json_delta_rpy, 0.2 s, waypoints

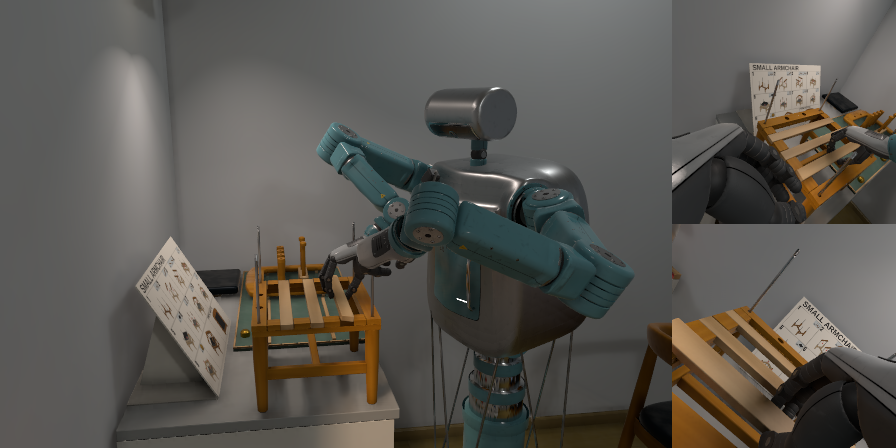R 445 1 963, 20 -3 -98, 95 -24 21, 21, tips 16 30 124, 23 66 125, 6 66 125. L 457 286 1110, -58 -58 -57, -80 54 25, 8, tips 15 -35 124, 24 -58 125, 6 -59 125. Base. Camera 867 1101 1387, -34 -91 -22, -93 36 -1

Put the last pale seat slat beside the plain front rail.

{"right": {"position": {"x": -0.2, "y": 0.7, "z": -2.8}, "rotation": {"roll": 1.1, "pitch": 5.7, "yaw": -0.4}, "grip": 0.06, "thumb": {"thumb_x": 2.9, "thumb_y": 17.0, "thumb_z": -5.5}, "index": {"index_x": -0.6, "index_y": -9.3, "index_z": -2.2}, "middle": {"middle_x": -0.4, "middle_y": -8.9, "middle_z": -3.3}}, "left": {"position": {"x": -0.1, "y": 0.0, "z": 0.1}, "thumb": {"thumb_x": -0.1, "thumb_y": 0.3, "thumb_z": 0.2}, "index": {"index_x": 0.1, "index_y": -0.2, "index_z": 0.1}, "middle": {"middle_x": 0.0, "middle_y": -0.2, "middle_z": 0.1}}, "base": {"forward": 0.0, "left": -0.2, "turn_left": 0.0}}
